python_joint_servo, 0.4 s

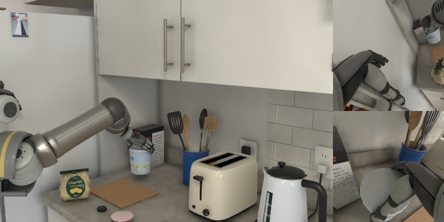R joints -34 131 28 83 -111 62 -40, 706 -498 139, 51 -3 -86, -4 -100 1, 81, tips 14 -19 99, 18 99 98, 3 97 101, -10 93 100, -23 91 83. L joints 152 22 -73 125 95 -92 104, 378 -59 370, 18 -17 -97, -97 13 -21, 81, tips 13 10 103, 18 -89 104, 3 -90 105, -11 -90 102, -24 -88 86. Torso joints 216. Camera -873 -655 596, 98 2 -17, 2 -100 0
right.servo_j([-0.598, 2.283, 0.496, 1.448, -1.945, 1.080, -0.695])
right.gripper.move(0.081)
right.move_thumb(0.014, -0.019, 0.099)
right.move_index(0.018, 0.099, 0.098)
right.move_middle(0.003, 0.097, 0.101)
right.move_ring(-0.010, 0.093, 0.100)
right.move_little(-0.023, 0.091, 0.083)
left.servo_j([2.661, 0.378, -1.275, 2.187, 1.665, -1.608, 1.810])
left.gripper.move(0.081)
left.move_thumb(0.013, 0.010, 0.103)
left.move_index(0.018, -0.089, 0.104)
left.move_middle(0.003, -0.090, 0.105)
left.move_ring(-0.011, -0.090, 0.102)
left.move_little(-0.024, -0.088, 0.086)
torso.move(0.216)

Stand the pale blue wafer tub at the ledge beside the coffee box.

right.servo_j([-0.592, 2.267, 0.519, 1.457, -1.959, 1.102, -0.704])
right.move_thumb(0.013, 0.017, 0.106)
right.move_index(0.016, 0.070, 0.105)
right.move_middle(0.007, 0.082, 0.104)
right.move_ring(-0.009, 0.088, 0.102)
left.servo_j([2.672, 0.377, -1.272, 2.186, 1.671, -1.611, 1.809])
torso.move(0.214)
